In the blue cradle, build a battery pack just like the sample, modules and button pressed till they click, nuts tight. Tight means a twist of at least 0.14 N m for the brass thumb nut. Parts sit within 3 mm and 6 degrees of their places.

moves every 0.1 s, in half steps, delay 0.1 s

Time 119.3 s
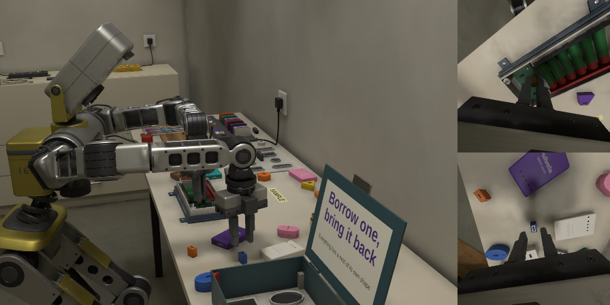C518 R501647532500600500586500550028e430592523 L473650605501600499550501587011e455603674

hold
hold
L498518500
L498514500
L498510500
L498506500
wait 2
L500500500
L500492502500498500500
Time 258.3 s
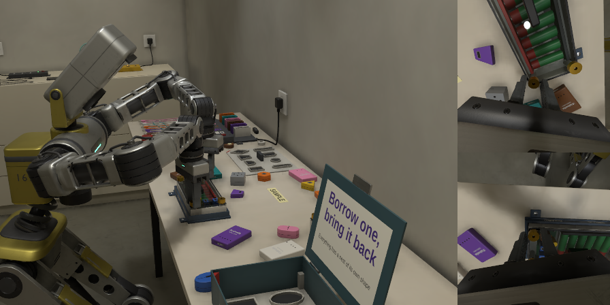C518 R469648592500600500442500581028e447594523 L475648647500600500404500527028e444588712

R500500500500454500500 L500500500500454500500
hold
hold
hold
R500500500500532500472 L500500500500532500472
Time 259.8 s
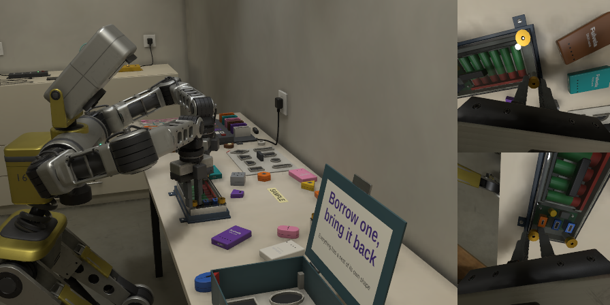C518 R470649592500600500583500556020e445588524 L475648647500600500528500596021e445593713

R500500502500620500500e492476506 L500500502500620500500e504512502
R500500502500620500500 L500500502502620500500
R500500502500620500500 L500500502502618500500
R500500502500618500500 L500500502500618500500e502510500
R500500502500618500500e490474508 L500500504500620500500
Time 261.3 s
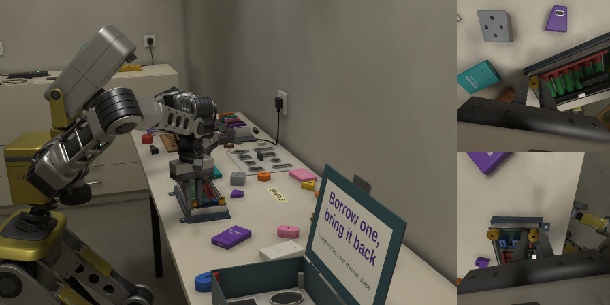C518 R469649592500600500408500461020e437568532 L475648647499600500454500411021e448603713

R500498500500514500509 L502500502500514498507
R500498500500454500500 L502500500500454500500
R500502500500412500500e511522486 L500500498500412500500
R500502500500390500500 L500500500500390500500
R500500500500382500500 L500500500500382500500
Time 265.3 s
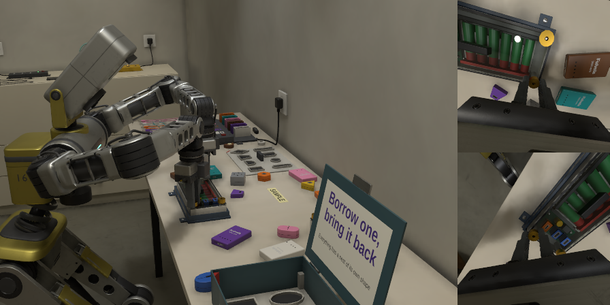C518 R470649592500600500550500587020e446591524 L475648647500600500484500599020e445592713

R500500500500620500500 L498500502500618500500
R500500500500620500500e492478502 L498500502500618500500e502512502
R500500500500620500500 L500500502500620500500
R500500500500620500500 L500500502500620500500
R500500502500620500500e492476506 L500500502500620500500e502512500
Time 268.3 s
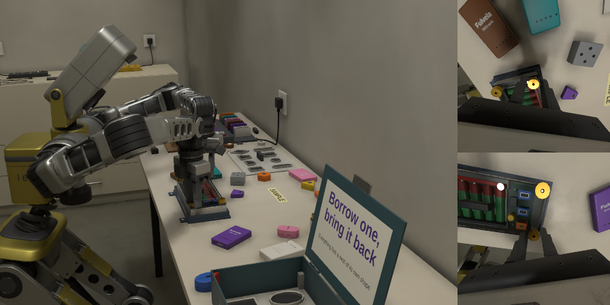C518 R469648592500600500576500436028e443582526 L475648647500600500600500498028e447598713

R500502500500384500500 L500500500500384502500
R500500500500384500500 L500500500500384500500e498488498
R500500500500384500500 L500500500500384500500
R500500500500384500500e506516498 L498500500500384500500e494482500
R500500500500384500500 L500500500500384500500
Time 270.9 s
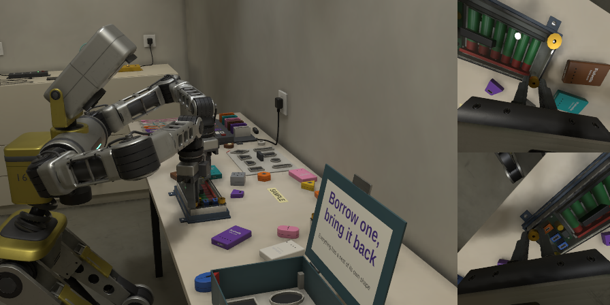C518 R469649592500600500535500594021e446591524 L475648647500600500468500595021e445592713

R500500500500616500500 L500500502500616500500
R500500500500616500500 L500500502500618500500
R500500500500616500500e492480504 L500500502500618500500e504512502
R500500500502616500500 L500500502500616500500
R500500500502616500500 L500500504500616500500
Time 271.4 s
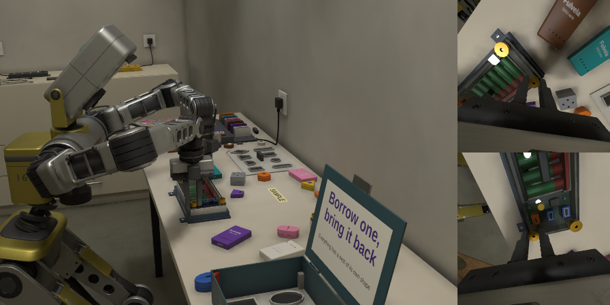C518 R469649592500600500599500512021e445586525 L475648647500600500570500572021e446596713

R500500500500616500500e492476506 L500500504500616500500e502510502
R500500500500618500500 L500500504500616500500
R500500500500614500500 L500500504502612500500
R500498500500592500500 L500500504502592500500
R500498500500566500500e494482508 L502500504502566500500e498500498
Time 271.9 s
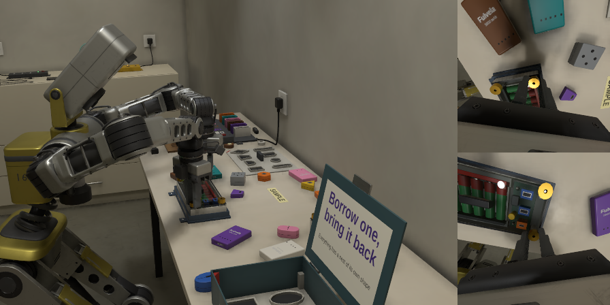C518 R469649592500600500550500413021e442580526 L475648647500600500593500464021e447600713

R500498500500536500500 L502500504502536500500
hold
hold
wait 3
R500496500
hold
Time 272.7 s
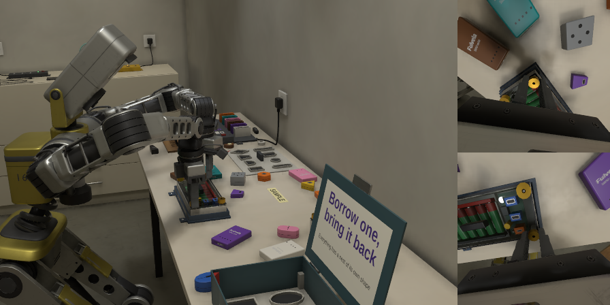C518 R469649592500600500529500404021e442578527 L475648647500600500582500443021e447600713

hold
R500496500500520500500 L502500504500518500500
R500496500500542500500 L502500504500540500500
R500498500500566500500 L502500504502564500500
R500498500500582500500 L502500502502582498500
R500498500500590500500e488474510 L502500502500590498500e500504500
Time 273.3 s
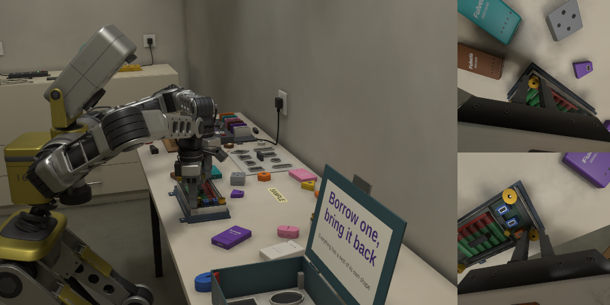C518 R470649592500600500492500400021e441577528 L475648647499600500557500418021e447601713

R500498502500590500500 L502500502500588498500
R500498502500574500500 L502500502500574500500
R500498502500554500500 L500500502500554500500
R500498502502530500500 L500500502500528500500
hold
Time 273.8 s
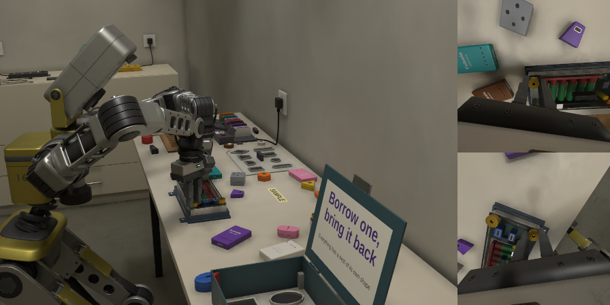C518 R469648592500600500433500426020e439571530 L475648647500600500494500400020e448603713

L498500502502502500500
R500498500500502500500
R500498500500502500510 L498500502500500500510
hold
hold
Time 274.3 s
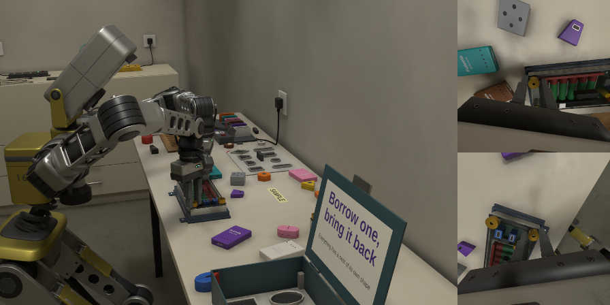C518 R470648592500600500432500427030e439571530 L475648647500600500493500400030e448603714

R500500500
R500500500
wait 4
R500502500
hold
hold
hold
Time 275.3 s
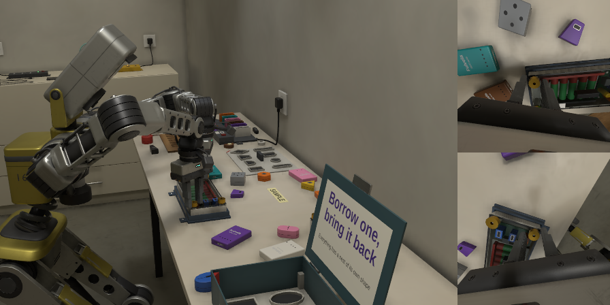C518 R470648592500600500432500427030e439571530 L475648647500600500493500400030e448603713

L500500500500516500482
L500500500500528500500
L500500502502522500500
hold
hold
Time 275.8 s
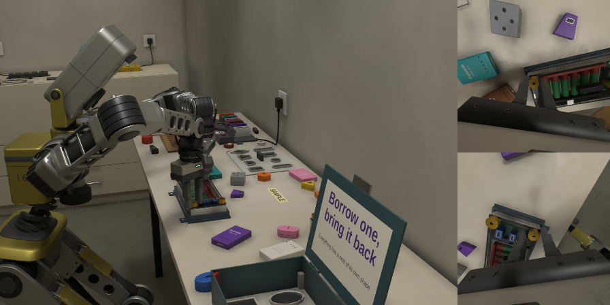C518 R469648592500600500432500427030e439571530 L475648647500600500479500402020e448603713

hold
hold
L500500502500524500500
L500500502500548500500e500496498
L500500502500558500500
L500500502500556500500
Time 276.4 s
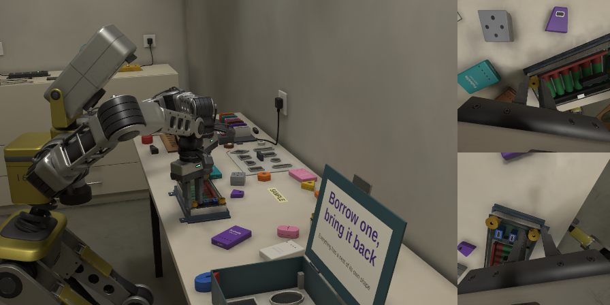C518 R469648592500600500432500427030e439571530 L475648647500600500459500409020e448603713

L500500502500538500500
hold
hold
hold
L502500502500502500510
hold
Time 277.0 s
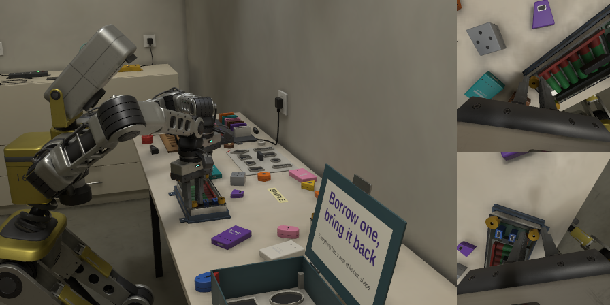C518 R469648592500600500432500427030e439571530 L475648647500600500440500420020e448604713

hold
hold
hold
hold
R500486500 L498486500
R500470496 L498470502
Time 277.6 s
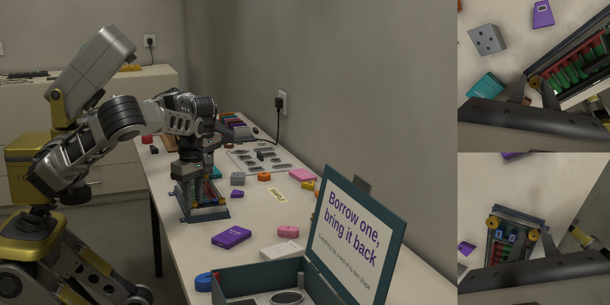C518 R469648592500600500432500427030e439571530 L475648648500600500440500420030e448604713

R499450480 L489448516
R498436458 L479434535
R500428438 L468428555
R499430428 L464432563e456470544
R499444436 L468444555
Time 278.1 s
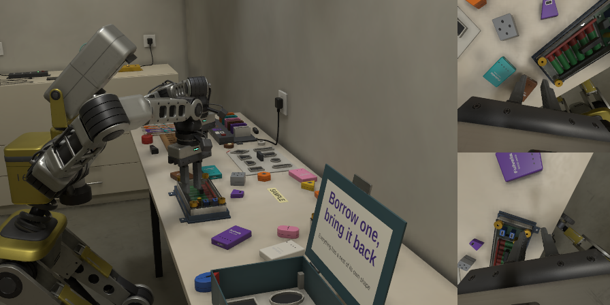C518 R469632581500600500432500427030e431569523 L470632656500600499440500420030e443599718

R498460454500500500515 L476460541502500500515
R501478474 L487478525e481486515
R502490488 L494490510
hold
R500500498
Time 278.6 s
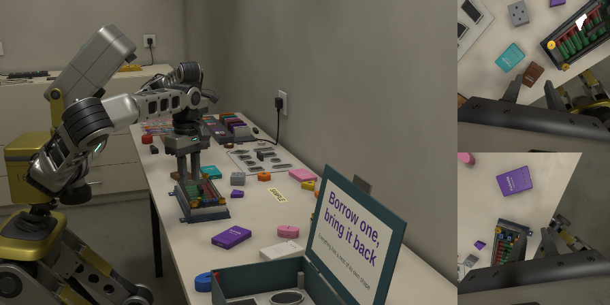C518 R469625573500600501432501427030e425569515 L466624664501600500440500420045e436594725

hold
hold
hold
hold
hold
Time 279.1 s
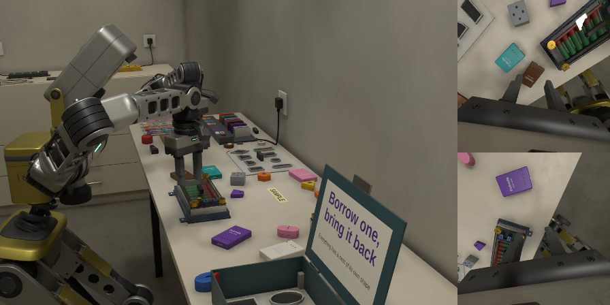C518 R469625572500600501432500427045e425569515 L466625664500600500440500420045e436594725

hold
hold
hold
hold
hold
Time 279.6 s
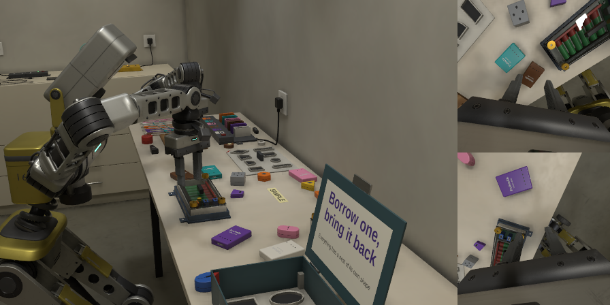C518 R469625572500600501432500427045e425569515 L466625664500600500440500420045e436594725

done
